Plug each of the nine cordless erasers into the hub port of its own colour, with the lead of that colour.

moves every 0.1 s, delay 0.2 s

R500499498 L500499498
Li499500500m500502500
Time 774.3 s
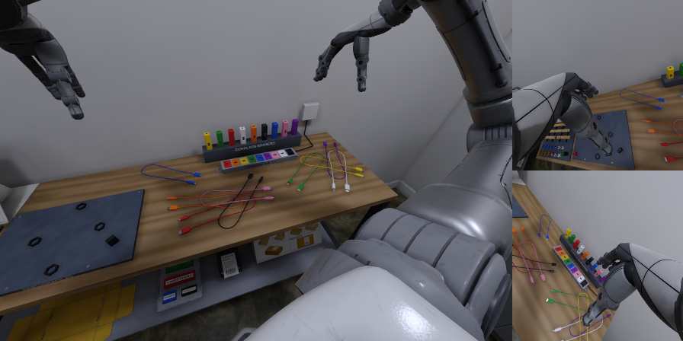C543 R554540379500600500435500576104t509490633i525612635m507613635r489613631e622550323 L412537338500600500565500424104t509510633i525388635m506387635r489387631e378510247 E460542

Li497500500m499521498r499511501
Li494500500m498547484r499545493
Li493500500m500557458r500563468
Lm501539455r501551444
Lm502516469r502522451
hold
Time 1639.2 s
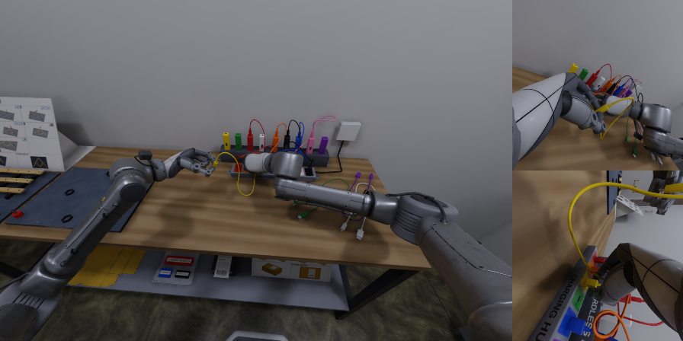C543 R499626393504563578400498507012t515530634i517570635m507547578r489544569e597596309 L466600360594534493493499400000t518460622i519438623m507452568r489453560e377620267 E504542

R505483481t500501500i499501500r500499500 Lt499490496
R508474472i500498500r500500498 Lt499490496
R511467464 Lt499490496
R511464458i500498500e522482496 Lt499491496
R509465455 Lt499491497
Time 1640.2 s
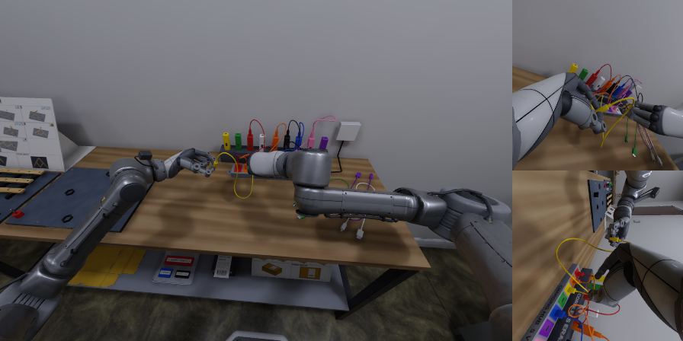C543 R503599359500562579400495505014t515529634i516572635m507547580r489543571e612586305 L466600360594534493493499400000t518460622i519438623m507452568r489453560e377620267 E504542

R474473461500492509500 Lt499491497
R464478472500490511500 Lt499491497
R456484485501489512500 Lt499491497
R453494503501489512500 Lt499490496
R455502518501490512500 Lt499490496
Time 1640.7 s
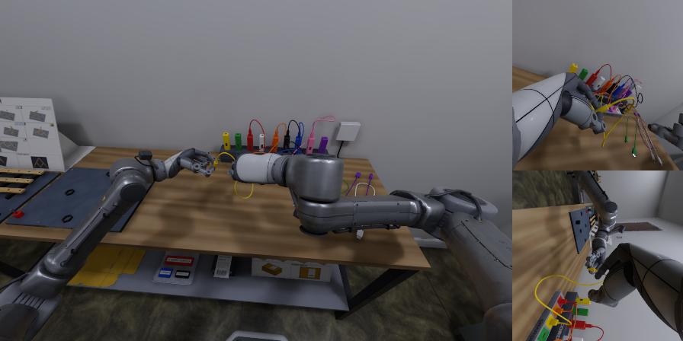C543 R487587343479560577403478490014t515529634i516572635m507547580r489543571e604590308 L466600360594534493493499400000t518460622i519438623m507452568r489453560e377620268 E504542

R465509525500493508500 Lt499490496
R477512525500497504500 Lt499491497
R486512520 Lt499491497
R491511516501500501500 Lt499490497
R495509512 Lt499490496
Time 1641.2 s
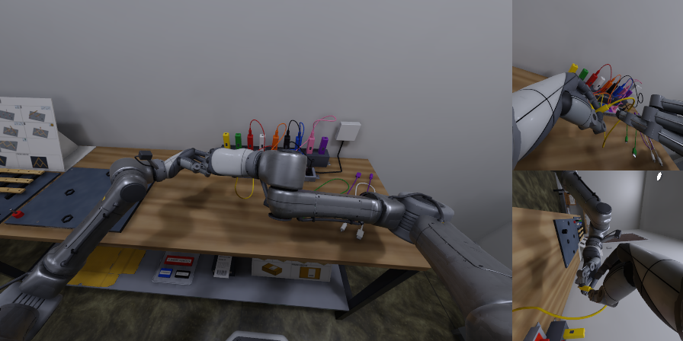C543 R470591353465557574407468481014t515529634i516572635m507547580r489543571e593597310 L466600360594534493493499400000t518460622i519438623m507452568r489453560e377620267 E504542

R497507509 Lt499490496
R498503505 Lt499491496
R500501501 Lt499491496
Lt499491497
Lt499491497
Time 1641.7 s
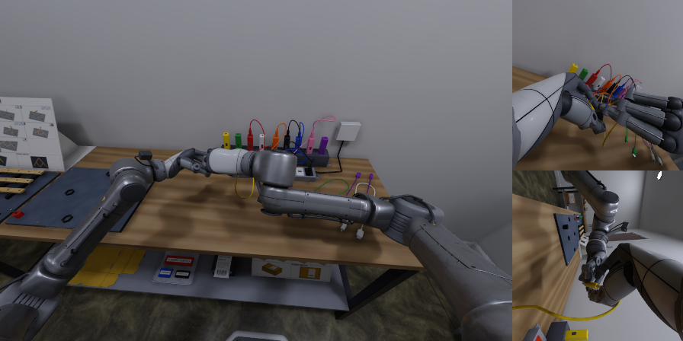C543 R468594358465556575407467481014t515529634i516572635m507547580r489543571e591598310 L466600360594534493493499400000t518460622i519438623m507452568r489453560e377620267 E504542

Rt500501500i500499500 Lt499491497
R500499501502500502500t501504500i500495500 Lt499490496
R500499503504501504500 Lt499490496
R501499502503501504500t500504500i500495500 Lt499491496
Rt501504500i501495500 Lt499491497i502509495
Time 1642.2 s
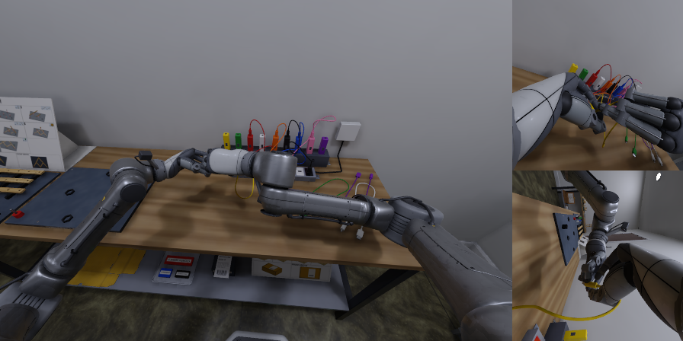C543 R468594358464553576408465480009t516533634i516568636m507547580r489543571e591601309 L466600360594534493493499400000t518460622i519438623m507452568r489453560e377620267 E504542

Ri501495500 Lt499491497
Rt501504500i501494500 Lt499491497
Ri500495500 Lt499490496
Rt500499500i500498499 Lt499490496
Rt501508498i502490497m500500499r500500499 Lt499491496
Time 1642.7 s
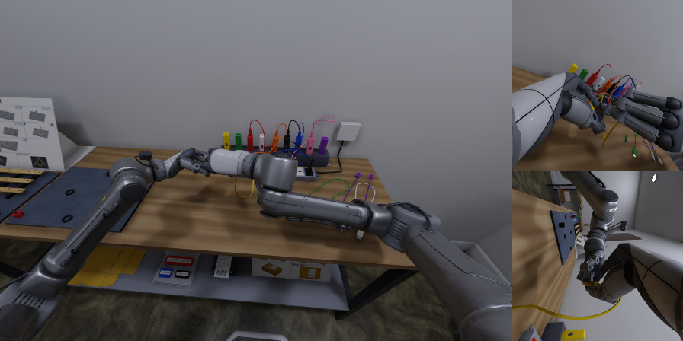C543 R468594359463552577409464480002t516537634i517562636m507547580r489543571e590603308 L466600360594534493493499400000t518460622i520438623m507452568r489453560e377620267 E504542

Rt502517494i503482493m500500496r500500497 Lt499491496
Rt502523491i504477490r500500497 Lt499491496
Rt502523492i504477490m500500497r500500497 Lt499491497
Rt502522492m500500497r500500497 Lt499491497
Rt502522492m500500497r500500497 Lt499490497
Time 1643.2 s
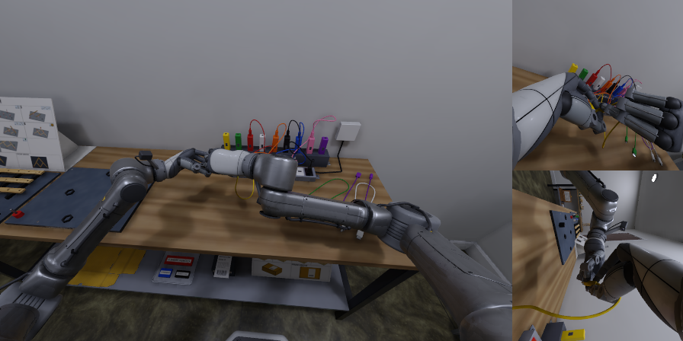C543 R468594359463552577409464481000t517538634i517560636m507547576r489543568e590603308 L467600360594534493493499400000t518460622i520438623m507452568r489453560e377620267 E504542

Rt502522492m500500497r500501497 Lt499492497i500508496
Rt502522492m500500497r500501497 Lt500497499i500503499
Rt502522492m500500497r500501497 Lt500500499i501500500
Rt502522492m500500497r500501497 Lt500501500i501499500
Rt502522492m500500497
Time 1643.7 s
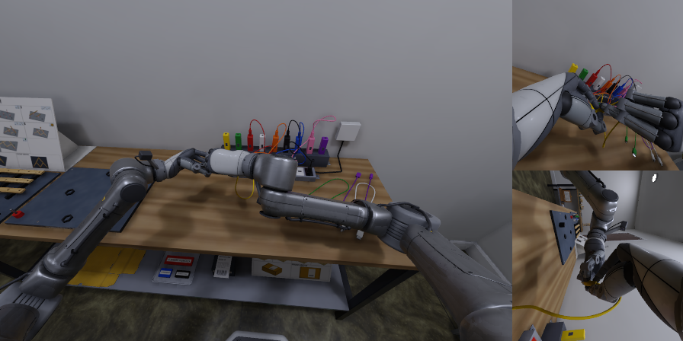C543 R468594359463552577409464481000t517538634i517560636m507548572r489544563e590603308 L466600360594534493493499400000t518461622i520437624m507452568r489453560e377620267 E504542

Rt502522492m500501497r500501498 Lt500501500i500499500
Rt502522492r500502499 Lt500502500i500498500
Rt502522492 Lt499507500i499494500m500501502r500501502
Rt502522491 Lt499509500i498492500m500501506r500502506
Rt502522491 Li498494500m500502508r500503507
Rt502522492 Lm499500507r500502507
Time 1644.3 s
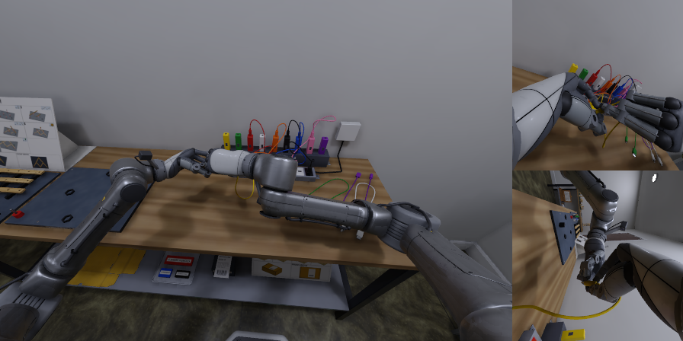C543 R468594359463552577409464481000t517538634i517560636m507549568r489547560e590603308 L466600360594534493493499400010t517468622i519430624m507453571r489454563e377620267 E504542

Rt502522492 Lt500501500m499500506r500501505
Rt502522492 L500499499
Rt502522492 L491497500
Rt502522492 L479494500r500500501
Rt502522491 L465492501
